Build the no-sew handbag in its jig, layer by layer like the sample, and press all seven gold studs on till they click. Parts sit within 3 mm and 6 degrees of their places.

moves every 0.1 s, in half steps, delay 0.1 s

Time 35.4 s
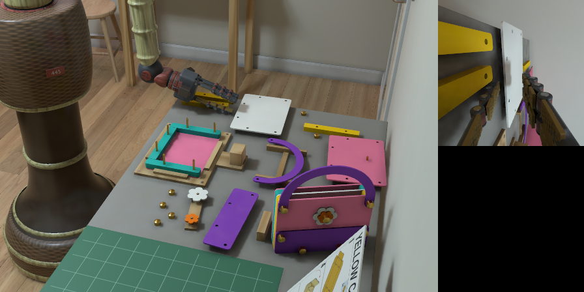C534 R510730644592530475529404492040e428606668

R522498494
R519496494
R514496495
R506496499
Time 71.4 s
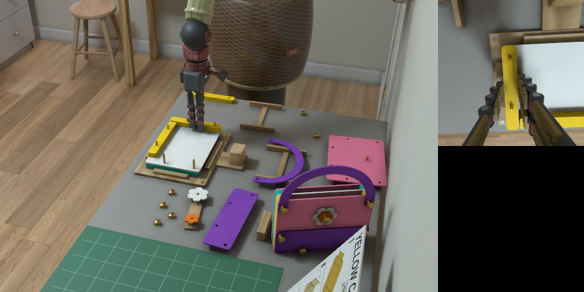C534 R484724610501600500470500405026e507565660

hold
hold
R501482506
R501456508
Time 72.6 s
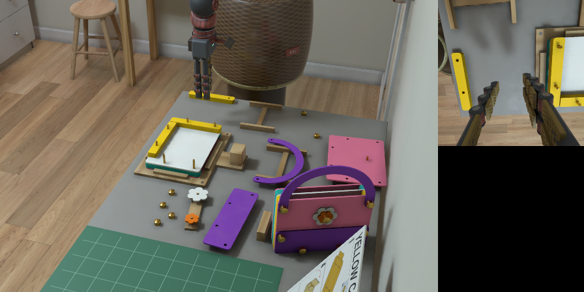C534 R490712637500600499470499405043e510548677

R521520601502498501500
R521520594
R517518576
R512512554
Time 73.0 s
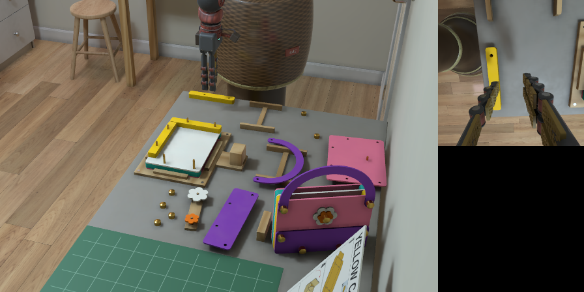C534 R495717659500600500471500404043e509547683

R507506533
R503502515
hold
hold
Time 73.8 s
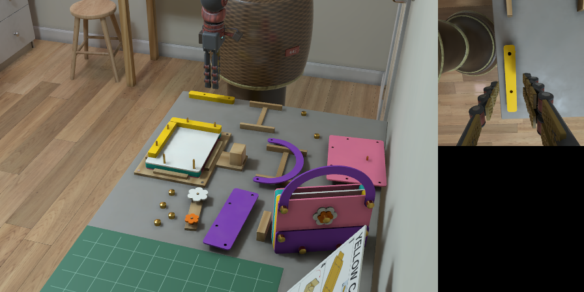C534 R496721666500600500471500404043e507549683

R500546500498500499500
R502536504
R500524503
R500510503
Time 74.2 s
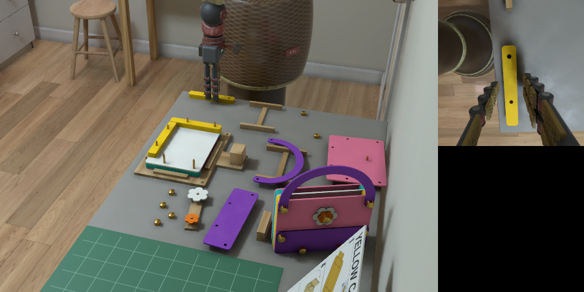C534 R496731666501600501471501404043e503559678

hold
hold
hold
R500498503500500500480
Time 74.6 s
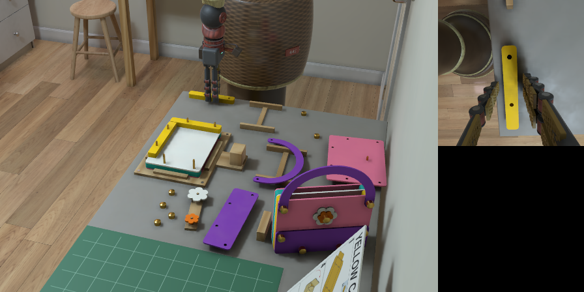C534 R496733666500600500471500404043e504561679

R500498503
hold
hold
hold
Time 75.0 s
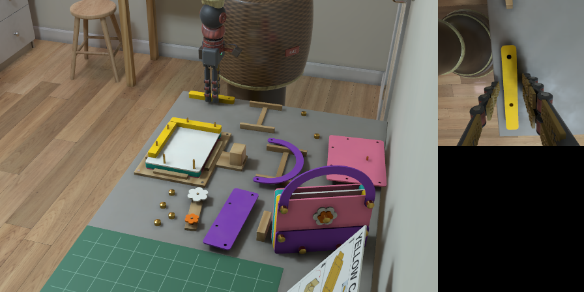C534 R496733666501600500471500404038e503561678

hold
R500494500
R498474493500500500497
R496452482
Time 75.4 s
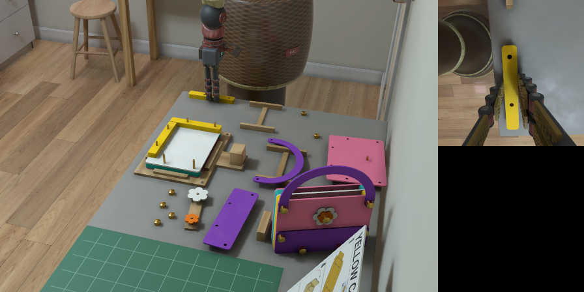C534 R496733666501600500471500404024e503560678

R488442453
R480444427
R475452408
R474460402
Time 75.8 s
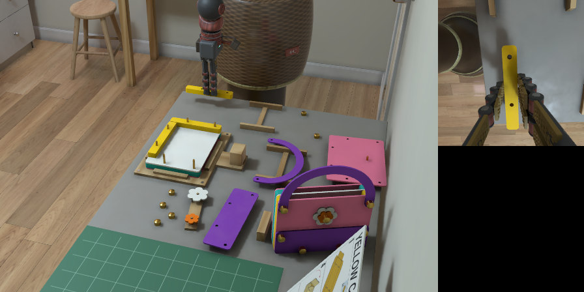C534 R494722656500600500471500404023e507552679

R475464401
R475466401
R475470401
R472474401
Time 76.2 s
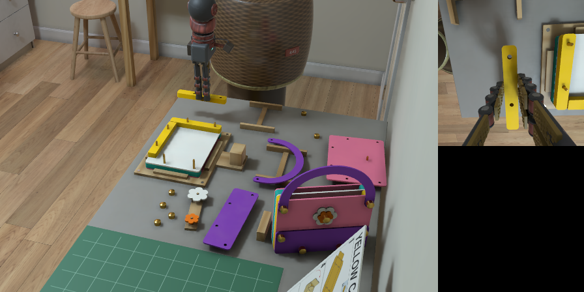C534 R488715634501600501471501404023e509551674

R474476399
R474478399
R474480399
R474482399
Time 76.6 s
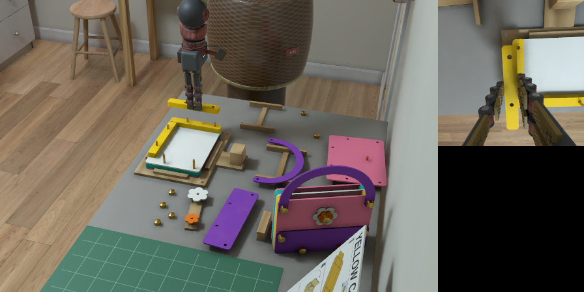C534 R482710612501600501471501404023e508556666

R475484398
R475488398
R476492403
R476498409
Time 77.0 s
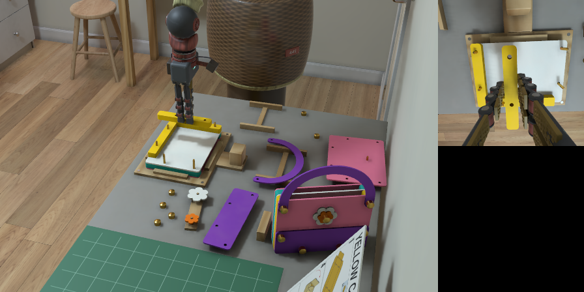C534 R476707589501600501471501404023e506564657

R479510419
R484520435
R491522463
R497518485
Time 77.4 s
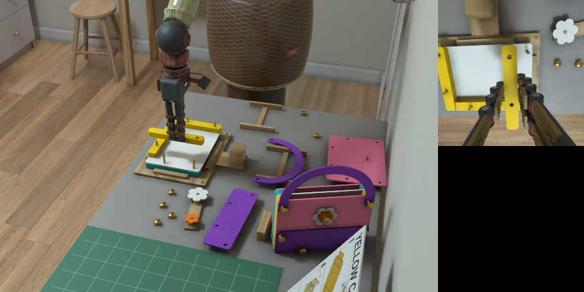C534 R472710570501600501471502404023e504578648

R498508499
hold
hold
hold
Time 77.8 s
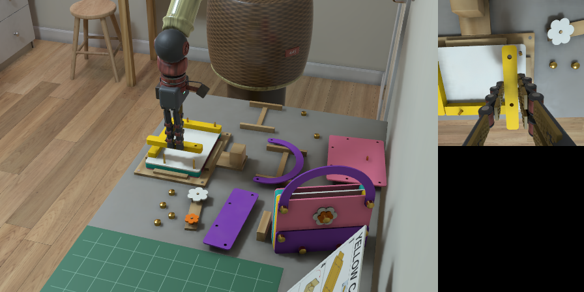C534 R471713568501600501471501404023e504581646

R497502485499500502500
R493508470
R495512474
R497514490
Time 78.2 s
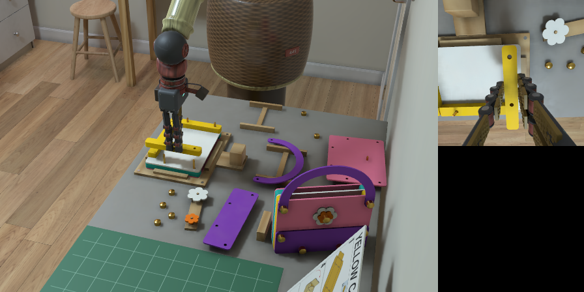C534 R470714564500600500471500404023e503585645

R498508499
R499506504
R502506504
R502510504
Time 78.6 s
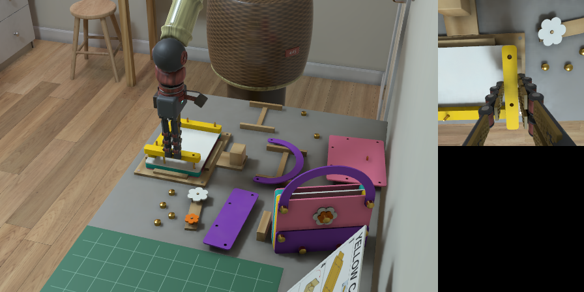C534 R470717562500600500471500404023e503588643

hold
hold
R501500506500502500500
R502492507
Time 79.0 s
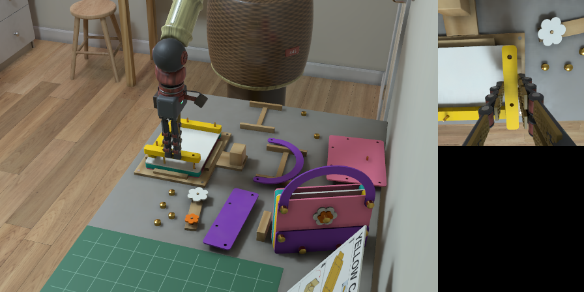C534 R470717562500600500471500404023e503589643

R502488507
R502486507
R501488506
hold
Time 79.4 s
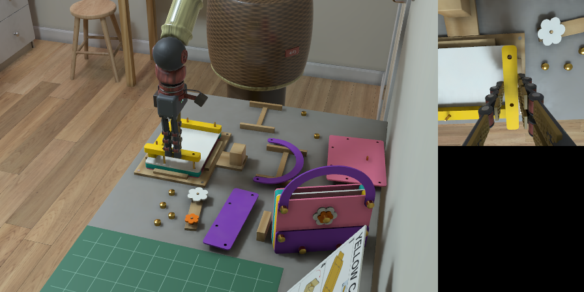C534 R470716563500600500470500405023e503587644

hold
R500496503501500498500
hold
hold
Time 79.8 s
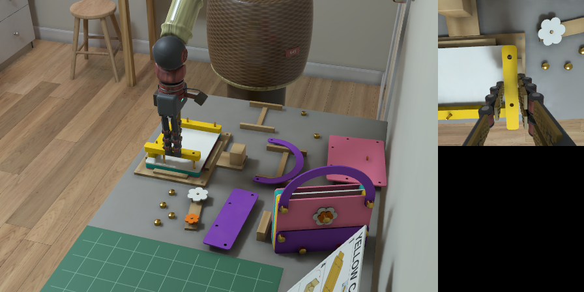C534 R470715563500600500470500405023e503587644

hold
hold
R502494504
hold
hold
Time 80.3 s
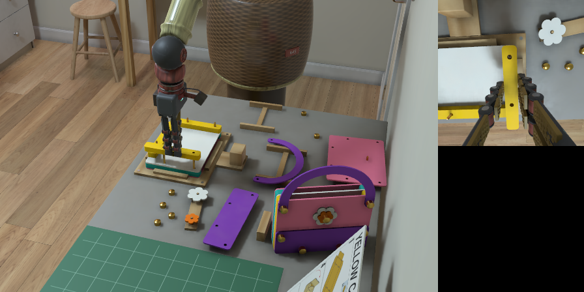C534 R470715563501600501470501405023e503587644

hold
R499498502498500499500
R499502502
R499506502
R500508503
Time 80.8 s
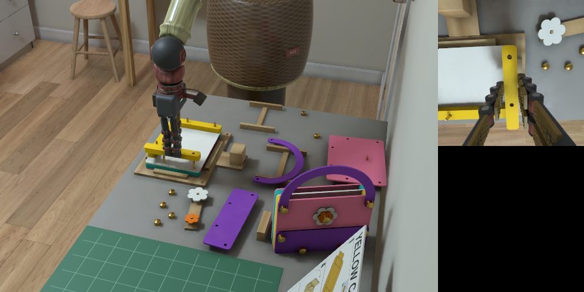C534 R470716563501600500470500405023e503587644

R500506503
R500504503
R500502503
R500500503499500502500
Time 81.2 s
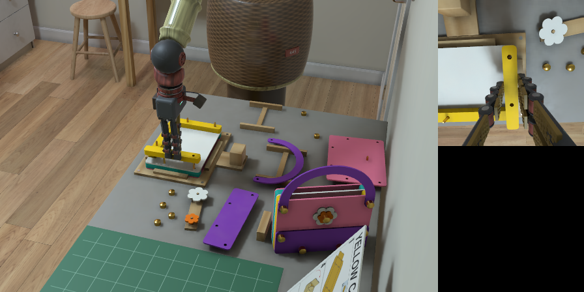C534 R470718563502600500470500405023e502589643

hold
hold
hold
hold
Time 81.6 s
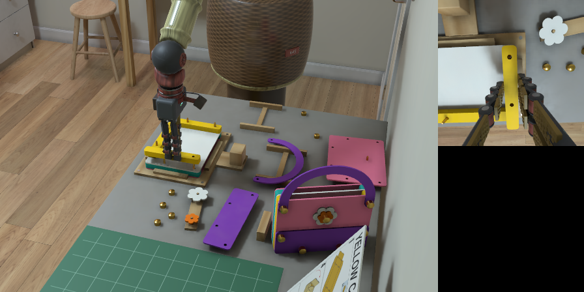C534 R470718563501600500470500405023e503589643

R502496501
R502498501500498500500
R502508501
R500518503
R500522503
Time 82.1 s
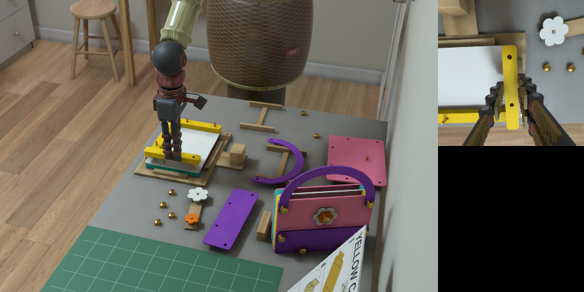C534 R470719562501600500471500404023e503590643

R500518503
R500510503
R500504503
R500502503
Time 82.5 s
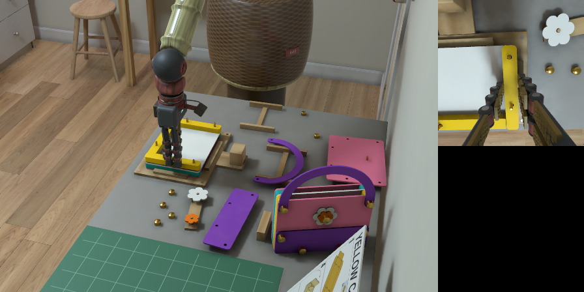C534 R470724563501600500471500404023e502593642

hold
hold
R502498501498500499512
hold
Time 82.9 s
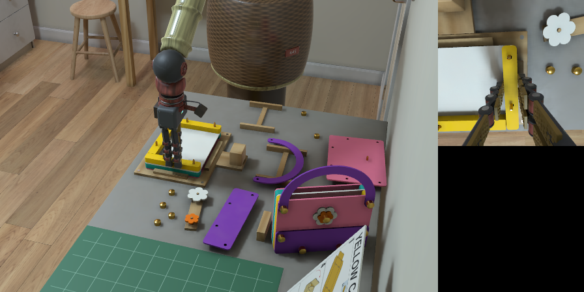C534 R470724563501600500471500404023e502594642

hold
hold
hold
R501494506
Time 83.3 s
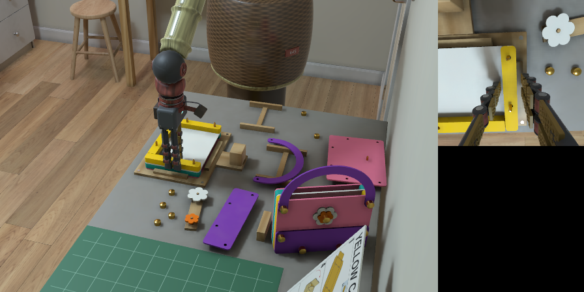C534 R470725562501600499471500404035e502594642

hold
hold
hold
R509474504500496500484
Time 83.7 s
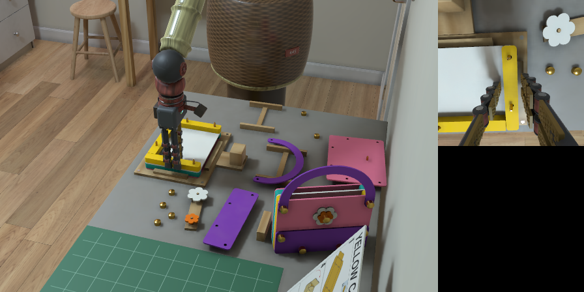C534 R470725562501600499471500404035e502594642

R524452505500490500500
R556444505500480500500
R588454509500474500500
R610466511500468500500
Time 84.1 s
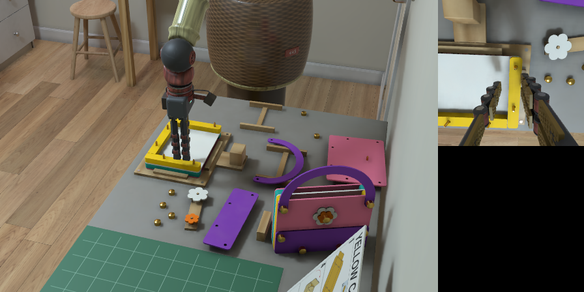C534 R478716563501600499481500402032e506586644

R616476510500462500500
R617486511503458500500
R618488510501456498500
R619492513501454498500
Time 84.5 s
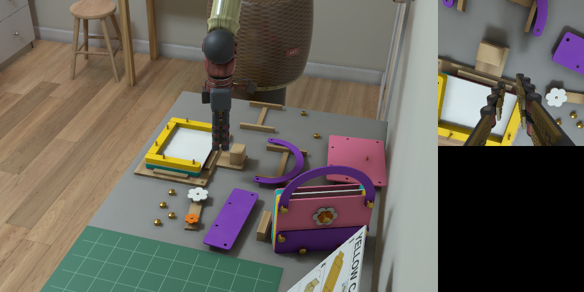C534 R504712565500600500510500401019e519576644

R619492513501454498500
R620494511501452498500
R620498511500450497500
R619500513498450499500
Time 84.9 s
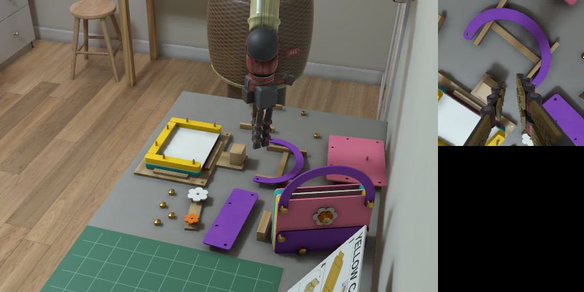C534 R530712567500600501545500411019e534572644

R617498511498452499500
R618498510501452498500
R618502510501452498500
R618504510498454499500
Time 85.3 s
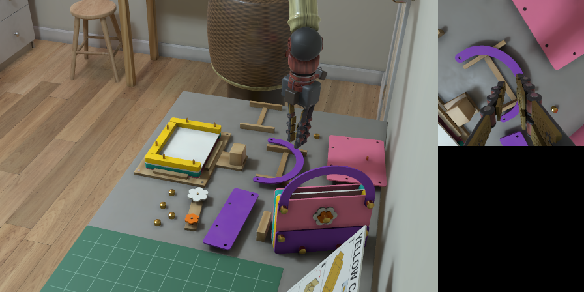C534 R556713568500600501574501433019e548571645

R618502510498458499500
R619500513501460498500
R617502511501462498500
R610504511500466497500
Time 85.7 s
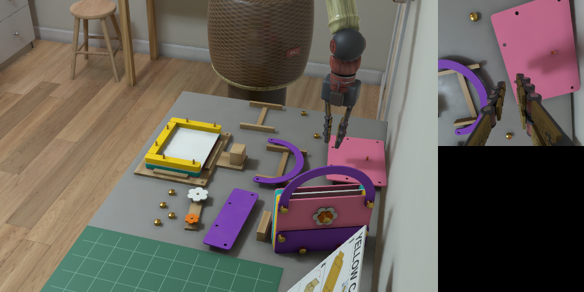C534 R582714570499600501592501460019e563573646

R598502510498472499500
R574500509498480499500
R551500506500488497500
R523498503
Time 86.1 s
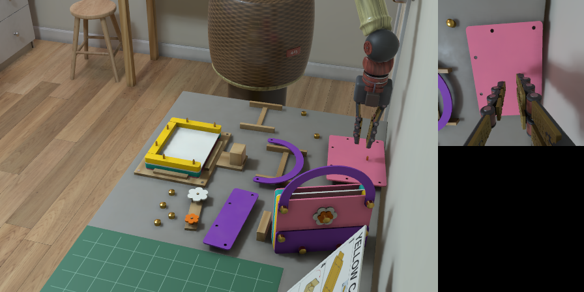C534 R602715572499600500598501478019e574576647

hold
hold
R498496503500500500500
hold
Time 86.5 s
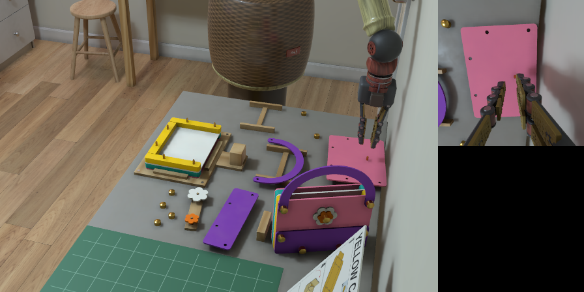C534 R603715572500600500598500479019e576577647

R504506498
R510522490
R510538490
R508550493
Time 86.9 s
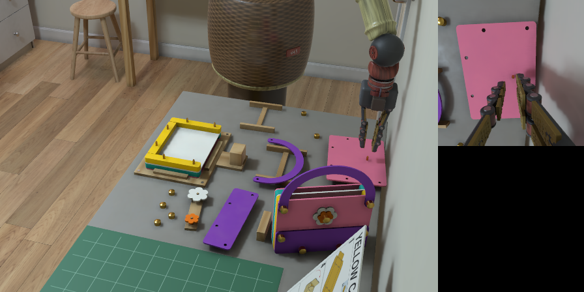C534 R605719570500600501598500479019e577580646

R501548498
R498534503497500500500
R498516503
R499504504
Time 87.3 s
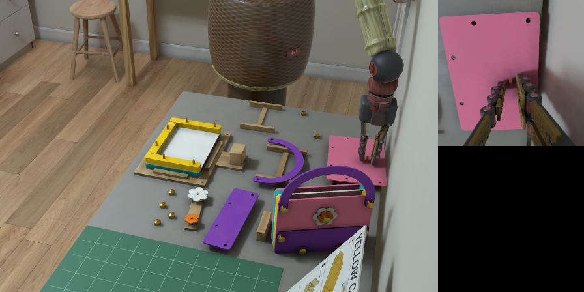C534 R605729569500600500598500479019e578588643

R500498503
hold
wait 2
R499496502
R497496500
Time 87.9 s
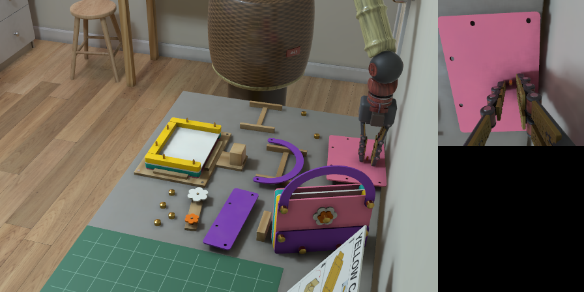C534 R605729570500600500598500479019e578589643

hold
hold
hold
R500496503500500500481
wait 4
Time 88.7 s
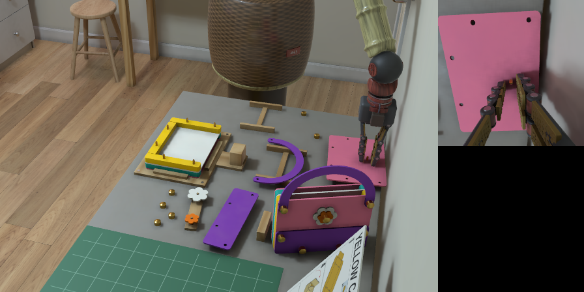C534 R605729569500600500598500479019e578589643

hold
hold
hold
hold
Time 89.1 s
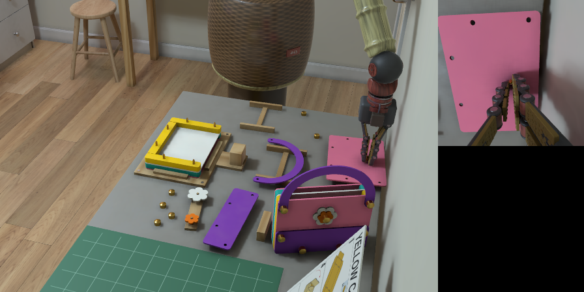C534 R605729569500600500598500479005e578589643

hold
hold
hold
R488486506
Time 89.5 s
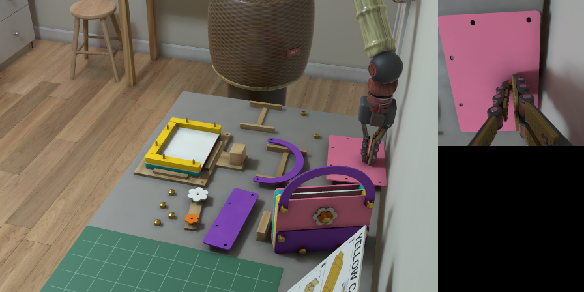C534 R605729569500600500598500479004e578589643

R469466511
R455448513
R449438514
R433444515
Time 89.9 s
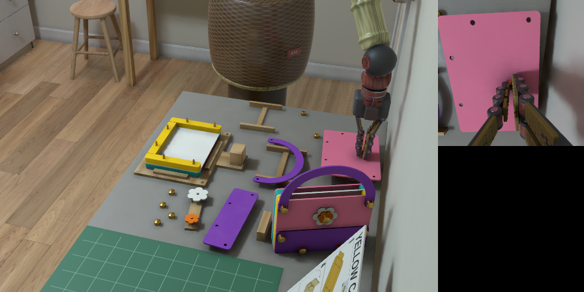C534 R600723571500600499598500479004e574582645

R415458516502502501500
R401472518
R397480520502502501500
R396486521500502500500
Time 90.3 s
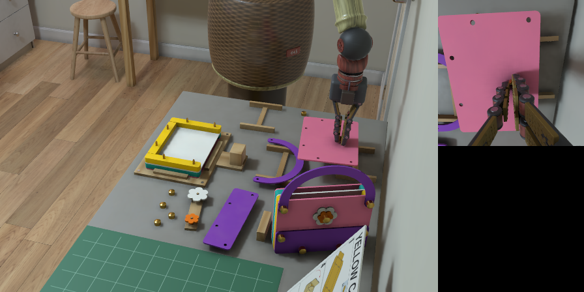C534 R582714574500600500598500479004e564571648

R394488520500502500500
R395490523502504501500
R396492521
R397494520500502503500
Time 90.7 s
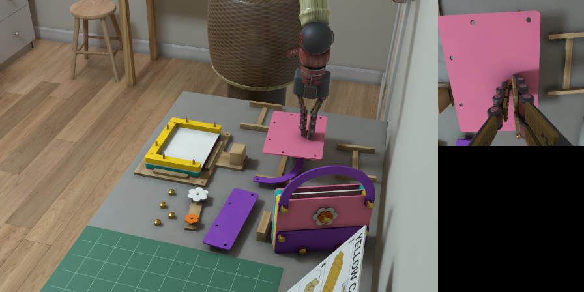C534 R559713578501600500597499476004e551566649

R396496521499502502500
R396498521499502502500
R396498521
R396498521502504501500
